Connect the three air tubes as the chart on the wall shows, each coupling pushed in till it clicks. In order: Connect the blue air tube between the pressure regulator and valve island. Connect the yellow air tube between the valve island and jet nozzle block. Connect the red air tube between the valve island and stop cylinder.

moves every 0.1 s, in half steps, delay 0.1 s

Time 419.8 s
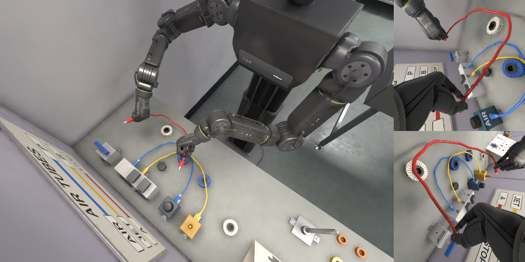C563 R431667349426565483547533418001t512528604i514546606m505538553r492536548l482535543e469626446 L483666306479574436595499468000t512471605i514454606m505463553r492464548l482465543e583659323

R454508496513458503500 L414528525502538501500
R455534489512462502500 L428554508502528501500
R457558480509468502500t501507498i501493497 L445572494503518503500
R465580474t501505499i501495498m500499502r500499501l501499501 L463584482502510501500
R473590470503488500500m500499503r500499502 L475588477
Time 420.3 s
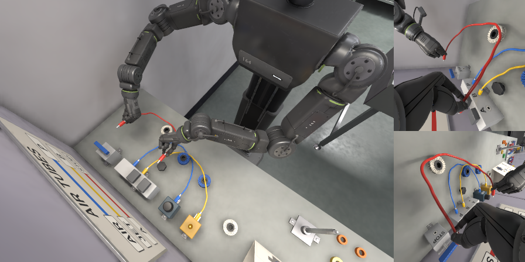C563 R421671347432566468568540438001t512528604i514546606m505538553r492536548l482535543e463621441 L466672311465574443585499447000t512471605i514454606m505463553r492464548l482465543e572653315

R479594469t501507498i501493498l501499502 L480588473502502501500e484486484
R483592470t501508498l500500501 L483584473e481482482
R486582476t501509497i502491497 L486574476e479480478
R490566481m500500499r499500499l500501499 L491558480e480480481
R495542488t501510497i502490496m500500498 L496536489e484486484
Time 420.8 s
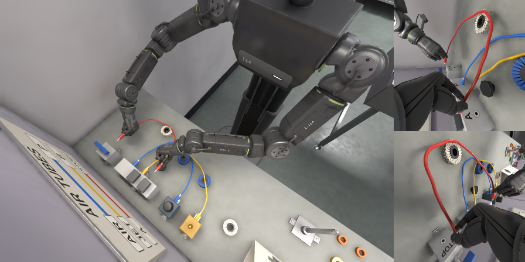C563 R415690341434567465571540442001t513528605i514546606m505537556r492535550l482534545e464631429 L460689306463574444583500445000t512471605i514454606m505463553r492464548l482465543e569650313

Rr500501498l500501498 Le489490491
Rt501509498i501491497m500501498l500500499 L504504498t501490497i501510497
Rt501506499i500494498m500501500 Lt501492498i501508498m500500501r500501501l500501501
Rt500505499m500500502r500499501l500499501 Lm500500502r500501502l501501502
Rr500499502l501499502 Li501508497m500500503
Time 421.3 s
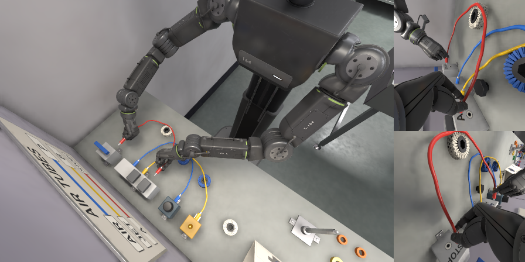C563 R414695340434566465571540442001t513528605i515546606m505538554r492536548l482535543e465634425 L459694305463574444583500445001t512472605i514455606m505463553r492464548l482465543e568649311

Rm500499502r500499502
hold
R506496499 L504498498
hold
hold
